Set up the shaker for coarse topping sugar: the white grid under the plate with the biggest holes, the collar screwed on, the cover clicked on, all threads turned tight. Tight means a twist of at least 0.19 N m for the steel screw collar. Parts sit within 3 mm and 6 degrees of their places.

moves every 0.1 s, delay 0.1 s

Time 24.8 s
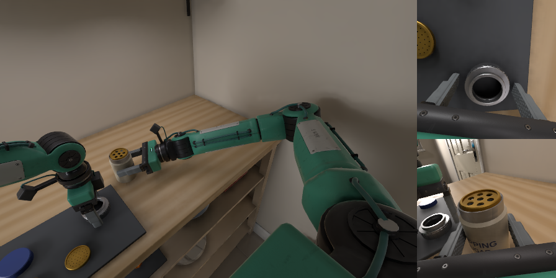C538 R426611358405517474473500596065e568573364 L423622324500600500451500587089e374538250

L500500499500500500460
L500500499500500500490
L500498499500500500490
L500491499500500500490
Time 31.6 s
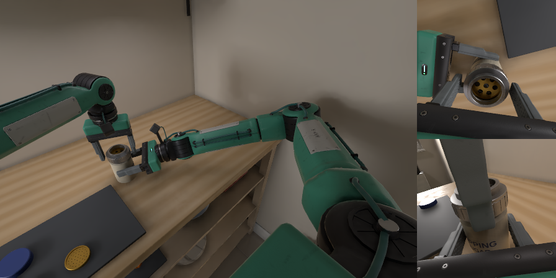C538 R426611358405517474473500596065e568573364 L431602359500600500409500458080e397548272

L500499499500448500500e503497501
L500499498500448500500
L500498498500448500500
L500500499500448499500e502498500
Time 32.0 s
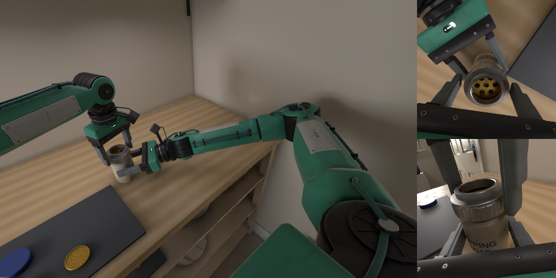C538 R426611358405517474473500596065e568573364 L431601359499600500466500406080e397547272

L500500499500448499500
L500499499500448500500
L500498498500448500500
L500499498500448500500e503497502
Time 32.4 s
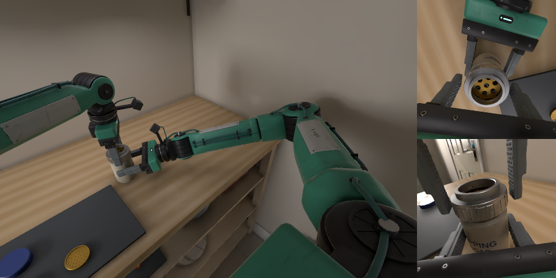C538 R426611358405517474473500596065e568573364 L431601359500600500542500409080e397546272

L499499498500448500500
L500499499500448500500
L500499499500448499500e503497501
L500499499500448499500
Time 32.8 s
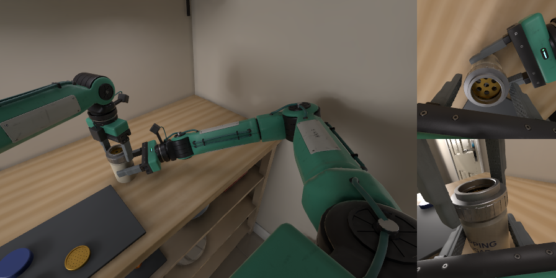C538 R426611358405517474473500596065e568573364 L431602359500600500594500465080e397545272

L500498499500448500500
L500499498500449500500e503497501
L500499498500448499500
L499499498500448499500e502497501
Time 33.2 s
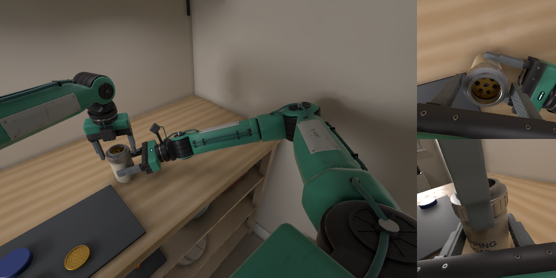C538 R426611358405517474473500596065e568573364 L431601359500600500591500541080e398542272

L499499499500448500500
L500499499500448500500e504495501
L501499499500449500500
L500499499500448500500e504496501
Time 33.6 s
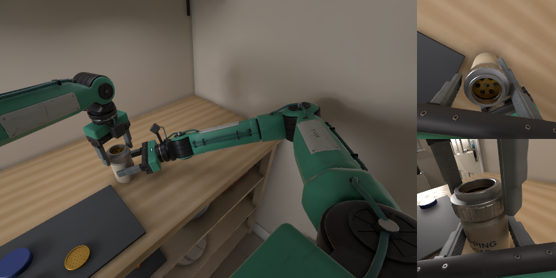C538 R426611358405517474473500596065e568573364 L431601359500600500536500593080e398540272

L500499499500448499500
L500499498500449499500e503496501
L500499498500448500500
L500498499500448500500e505494501
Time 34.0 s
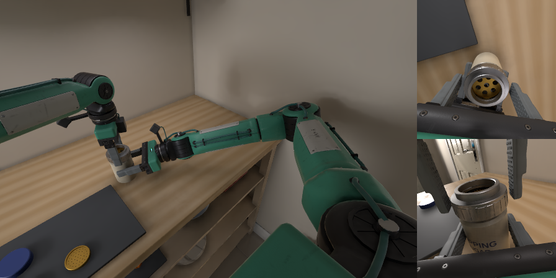C538 R426611358405517474473500596065e568573364 L431601359500600500459501591080e399538272

L500499499500452500500
L500499499500469500500
hold
hold
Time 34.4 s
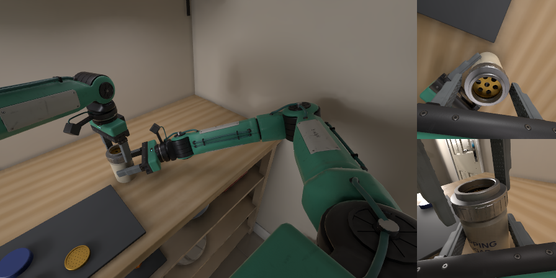C538 R426611358405517474473500596065e568573364 L431601359500600500417500556080e400535272

hold
L499499498501500500483
hold
hold
hold
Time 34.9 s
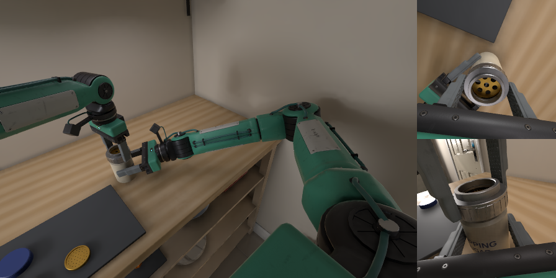C538 R426611358405517474473500596065e568573364 L431601359500600500417500555068e400535271

L500499499500512500500
L500499499500533500493e502505503
L500500499500547500504
L500500499500551501500
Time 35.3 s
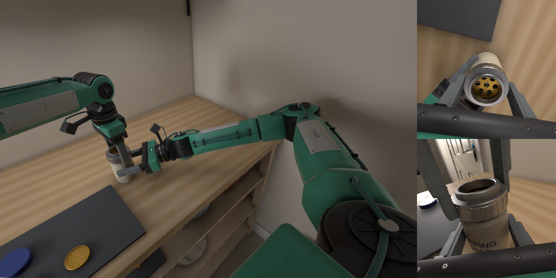C538 R426611358405517474473500596065e568573364 L431601359500600500432500573068e400536271

L500500499500552501500e501508502
L500500499501553500500
L500500499501552500500
L500500499501552500500e500506502
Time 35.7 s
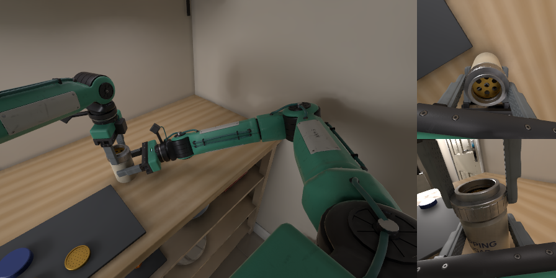C538 R426611358405517474473500596065e568573364 L431601359500600500502500600068e399539272

L500500499501552500500
L500500499501552500500
L500500499501552500500e500508503
L500500499500552500500
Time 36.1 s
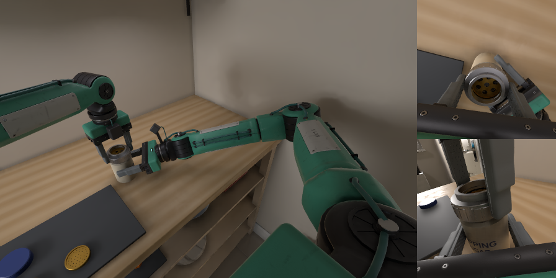C538 R426611358405517474473500596065e568573364 L431601359500600500572500569068e398541272

L500500499500552500500
L500500499501552500500e500507502
L500500499501552500500
L500500499500552500500e502504502
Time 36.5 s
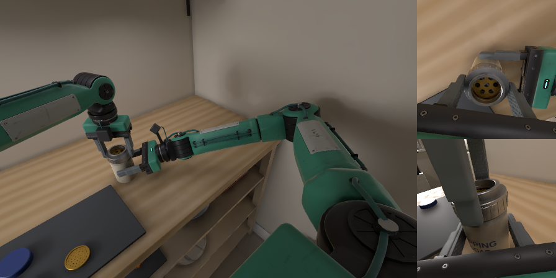C538 R426611358405517474473500596065e568573364 L431601359500600500600500499068e398544272

L500500499500552500500
L500500499500553500500
L500500499500552500500e502506502
L500500499500552500500
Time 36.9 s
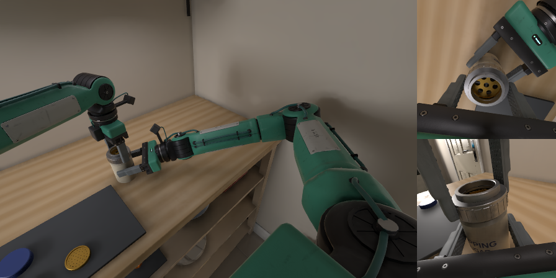C538 R426611358405517474473500596065e568573364 L431602359500600500570500428068e397546272

L500500499500552500500e502503501
L500500499501552500500
L500500499501552500500
L500500499501553500500e500504500
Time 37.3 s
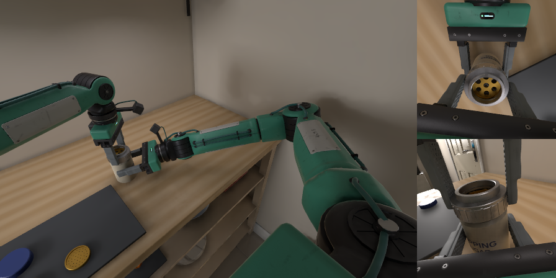C538 R426611358405517474473500596065e568573364 L431602359500600500499500400068e397547272

L500500499501552500500
L500500499501552500500
L500500499501552500500e500504500
L500500498501552500500
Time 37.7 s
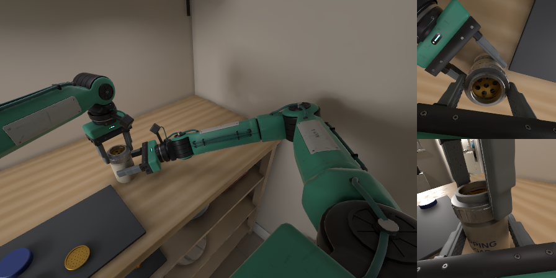C538 R426611358405517474473500596065e568573364 L431602359500600499428499430068e397548272

L500500498501552500500
L500500498500553500500e501505501
L500500498500541500512
L500500498500520500500
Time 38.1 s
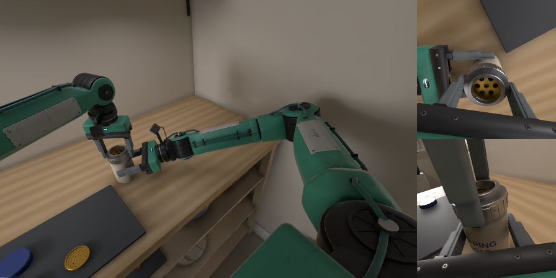C538 R426611358405517474473500596065e568573364 L431602359500600500400500501068e397549272

hold
hold
L500499499500487500500
L500499499500465500500e503497501
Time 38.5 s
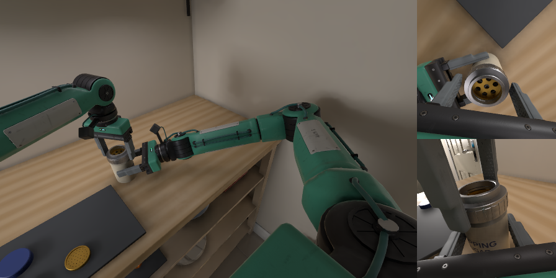C538 R426611358405517474473500596065e568573364 L431602359500600500402500519080e396550272

L500499499500450500500
L500498499500445499500
L500499499500444499500e502499501
L499499498500444500500
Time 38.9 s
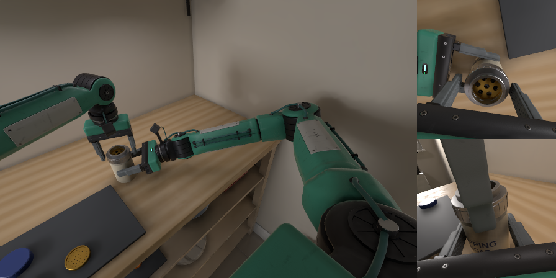C538 R426611358405517474473500596065e568573364 L431602359500600500410500456080e397549272

L499499498500457501500
L500499498500479500500
L500499499
hold
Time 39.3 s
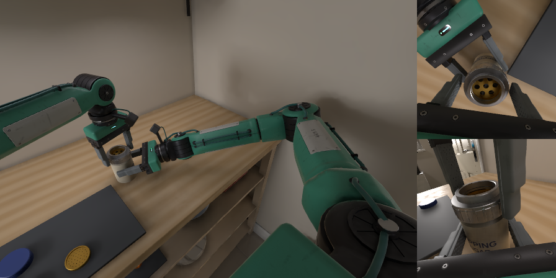C538 R426611358405517474473500596065e568573364 L431602359500600500451500413080e397548272

L500499499500500500483
hold
hold
hold
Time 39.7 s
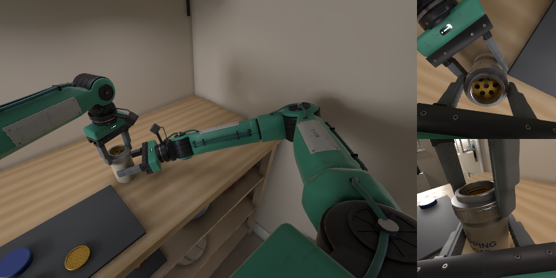C538 R426611358405517474473500596065e568573364 L431602359500600500452500412068e397549272

L500499498500513500500e502499501
L500499498500535500493
L500500498500550500504
L500500499501555500500e502502502
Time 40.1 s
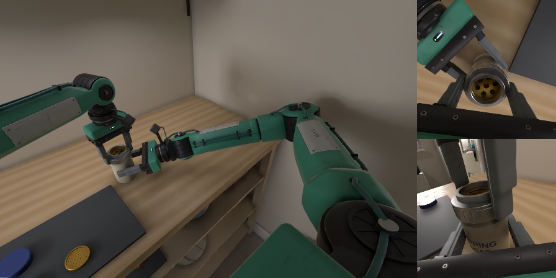C538 R426611358405517474473500596065e568573364 L431602359500600500432500426068e397548272

L500500499501556500500
L500500499501556500500
L500499499500543500500
L500499498500522500500
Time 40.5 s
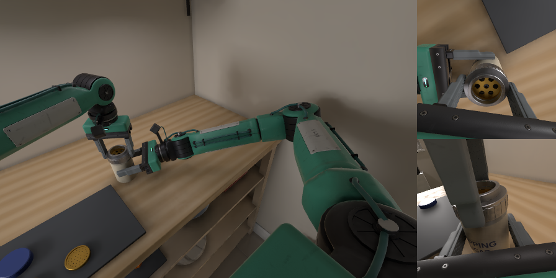C538 R426611358405517474474500596064e568573364 L431602359500600500400500499068e397549272

hold
hold
L500499499500501500512
hold
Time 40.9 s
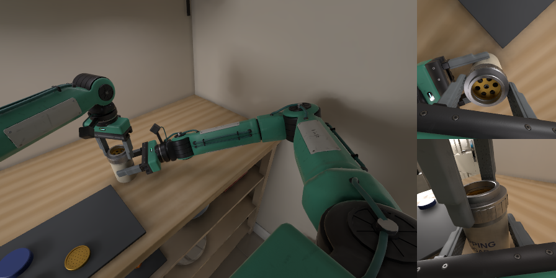C538 R426611358405517475474500597064e568573364 L431602359500600500402500518068e397550272

hold
hold
L499498498
L499491497e502493501
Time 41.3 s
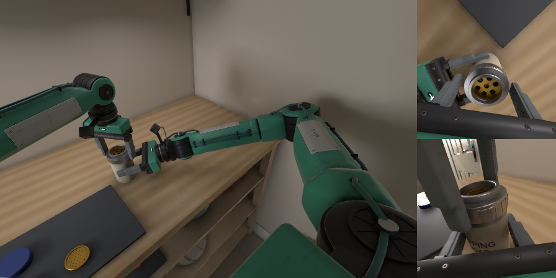C538 R426611358405517474474500596064e568573364 L431602359500600500402500518081e397550272

L498482494500499500500
L492477484500495500500
L485478472500491500503
L479489463500485500500
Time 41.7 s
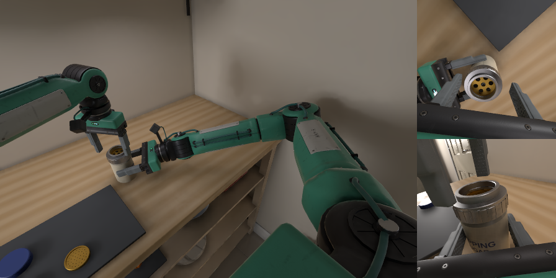C538 R426611358405517474473500596064e568573364 L429595355500600500401500513081e394546270

L477501458500481500500e462500467
L476507456500479499500e463500465
L476508455500478499500
L476509456499478500500
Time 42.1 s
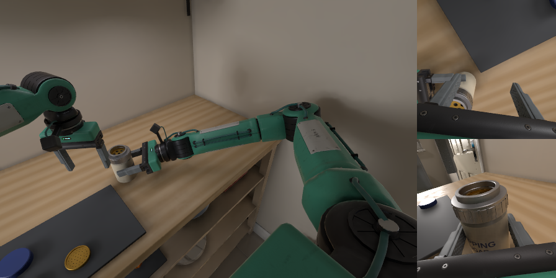C538 R426611358405517474473500596064e568573364 L419595337500600501401500485084e378544256

L475509456499478500504
L475509455499478500500e473504461
L476509455500478499500e475503459
L476508456500478499500e477504457
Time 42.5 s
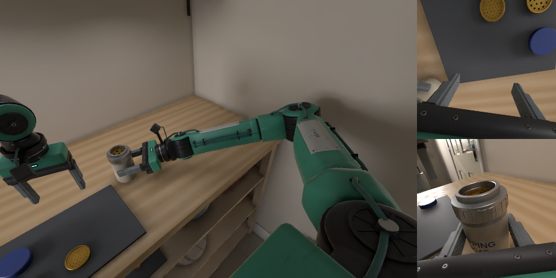C538 R427611358405517474473500596064e568573364 L409599319500600500411500454088e365546239

L475509456499479500500e480504457
L476510456499479500500
L477513458499480500500
L480520464499486500500
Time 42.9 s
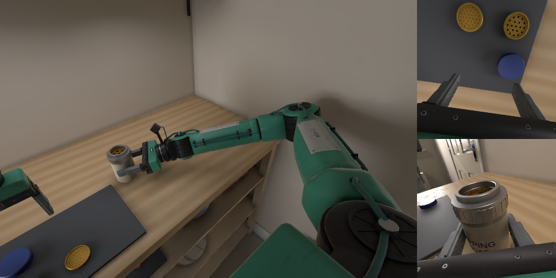C538 R427611358405517474473500596064e568573365 L398603300500600501430500428088e356547219

L484526471499492500500
L491526482500496500500
L496519492
L499510498
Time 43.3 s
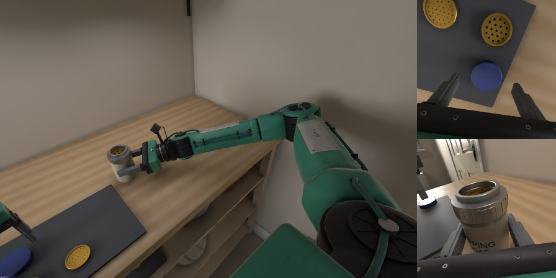C538 R427611359405517474473500596064e568573365 L392614290500600500439500421088e352553206

L501503499
hold
hold
L500506500500500500497
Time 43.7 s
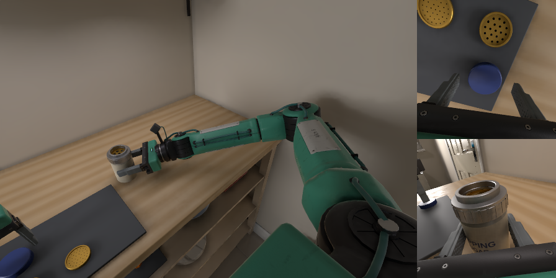C538 R427611359405517474473500596064e568573365 L392616290500600500439500421088e352555206

L500512501e501504505
L500515501500500500497e501503505
L500513501500500500500e501505505
L500507500
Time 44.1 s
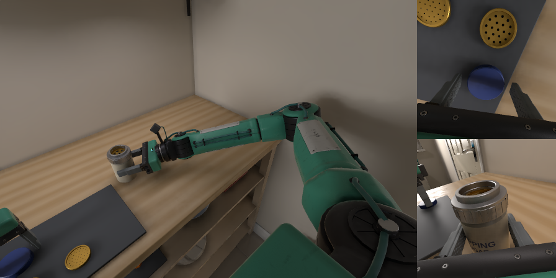C538 R427611359405517474473500596064e568573365 L392621291500600500439500421082e352555207

hold
hold
hold
L500500499500500500460
L500500499500500500460
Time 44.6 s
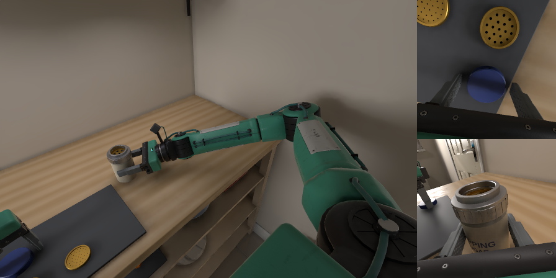C538 R427611359405517474473500596064e568573365 L392622291500600500439500421082e352557207

L500499499500500500460
L500499499500500500490
L500494499500500500490
L500485499500500500490
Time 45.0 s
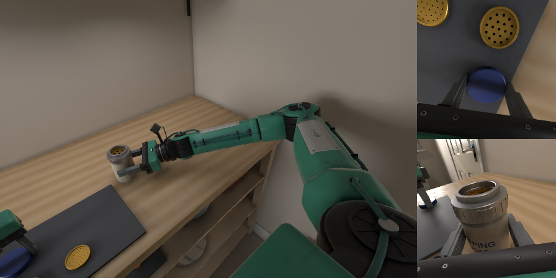C538 R427611359405517474473500596064e568573365 L392622291500600500439500421061e352557207

L501472501
L503460503
L507456510
L513459521e508478525
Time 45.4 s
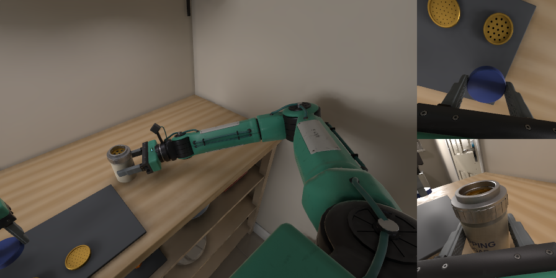C538 R427611359405517474473500596064e568573365 L393609292500600500439500421061e352552207

L519468532
L523479540
L525487543
L526490544e522494548
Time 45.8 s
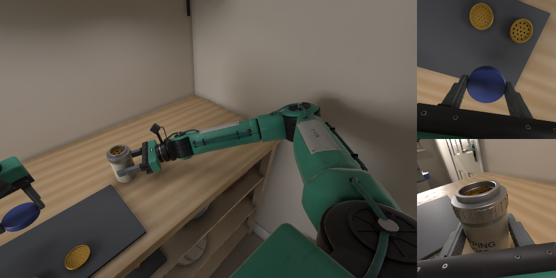C538 R426611358405517474473500596064e568573365 L401597307500600499439499421061e357545222

L526491544e524493545
L526491543e527493544
L526491543
L525491544
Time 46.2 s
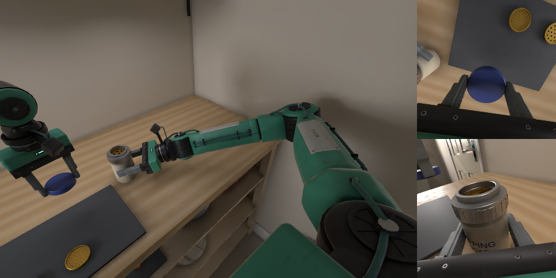C538 R426611358405517474473500596064e568573364 L413593326500600499439499421061e367542242

L525491544
L525491543e537496537
L525492542
L524493541
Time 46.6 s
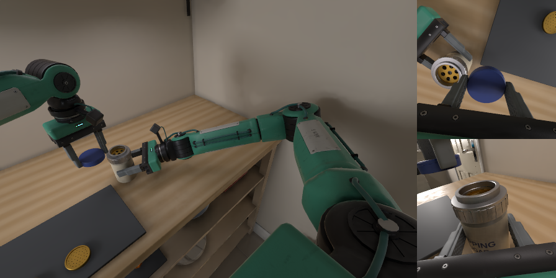C538 R426611358405517474473500596064e568573364 L424589345500600499439499421061e382540259

L520497534
L513503523
L506505512
L501503504
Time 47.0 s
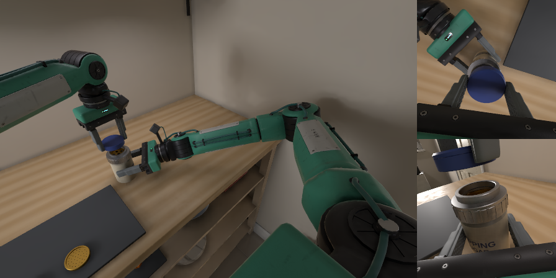C538 R426611358405517474473500596064e568573364 L431589359500600499439499421061e397541271

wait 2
L500499498
hold
L500500498
L499505498
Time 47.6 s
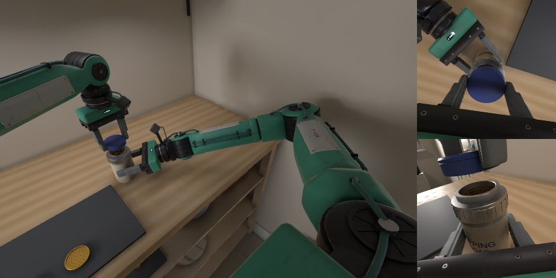C538 R426611358405517474473500596064e568573364 L431590359500600500439500421061e399541272

L499510498
L499511498
L500511499e501504501
L500509499
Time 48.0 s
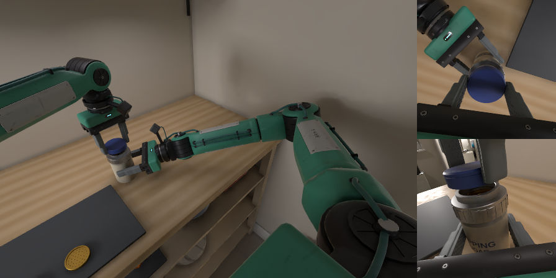C538 R426611358405517474473500596064e568573364 L431593359500600500439500421061e398544272

L500507499
L499508498
L499509498
L499512498
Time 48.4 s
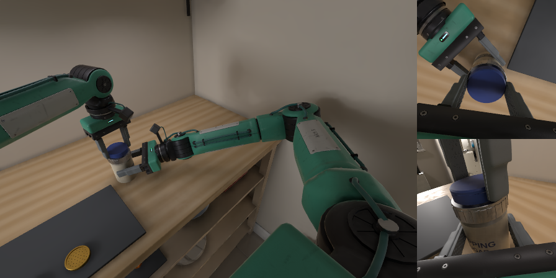C538 R426611358405517474473500596064e568573364 L431597359500600500439500421061e397545272

L499515499
L499514499
hold
L499512499
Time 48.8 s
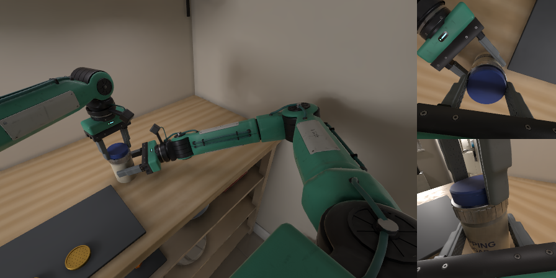C538 R426611359405517474474500596064e567574365 L431598360500600500439500421061e397546273

hold
L499511499
L499507499
L499503499
L499500499
L500497499
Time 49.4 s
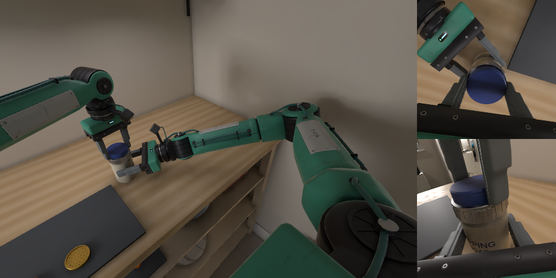C538 R426611358405517474474500596064e567573365 L431598360500600500439500421061e397546272

hold
hold
L500498498
R500502498500500500521 L499499498501500500521
hold
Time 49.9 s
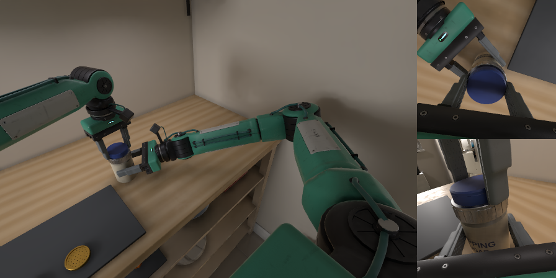C538 R426611358405517474473500596064e568573364 L431598359500600500439500421061e397545272

R500501499
hold
R501499499501499500510 L501498498500501500503
R507497500 L501492498
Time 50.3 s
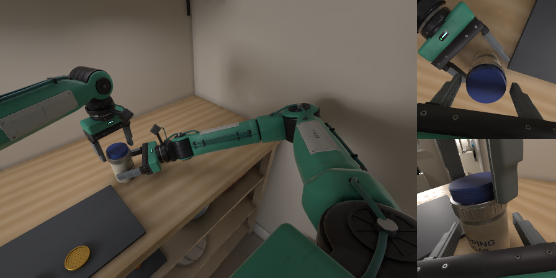C538 R426612358405517474474501596085e568574364 L431598359500600500439500421082e397545272

R515495503500500500515e509491499 L500483498500500500512
R524492505e518487497 L501472494
R531489507e526488494 L501465489500500500511
R534488508 L502465483e495481492
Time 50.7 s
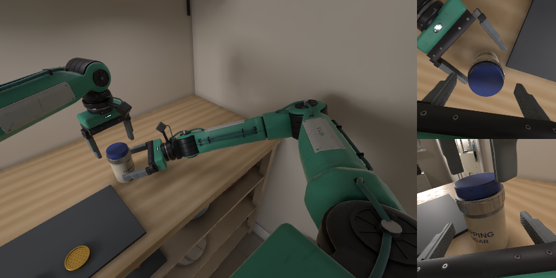C538 R433610360405517473473500596110e573570363 L431591358500600500439500421097e397542271

R532490507 L502469478e491483489
R525491506 L502477480e491488490
R517495503 L501486485
R508497502 L500493492
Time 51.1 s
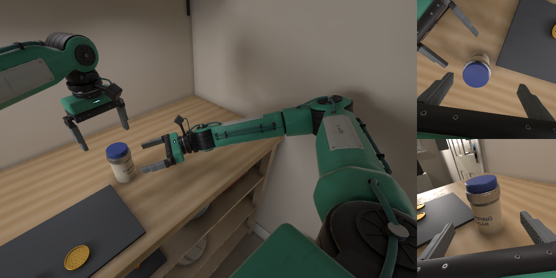C538 R446606364405517473473500596110e585566360 L432578351499600501439500421108e393534267

L500498496
hold
hold
hold
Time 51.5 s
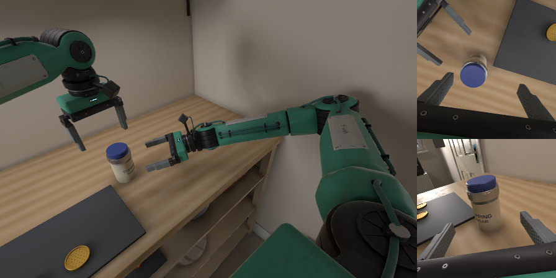C538 R448606364405517473473500596110e587565359 L432577349500600500439500421108e392533265

hold
hold
hold
hold
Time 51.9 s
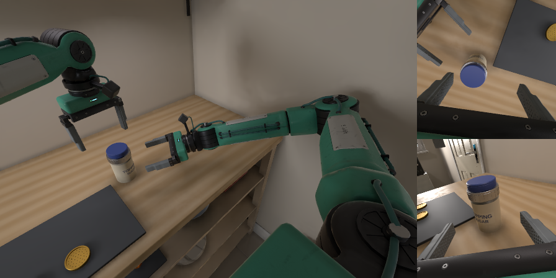C538 R448605364405517473473500596110e587565359 L432577349500600500439500421108e392533265

hold
hold
hold
hold
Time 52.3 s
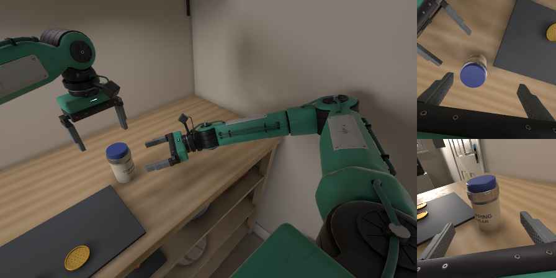C538 R448606364405517473473500596110e587565359 L432577349500600500439500421108e392533265

done
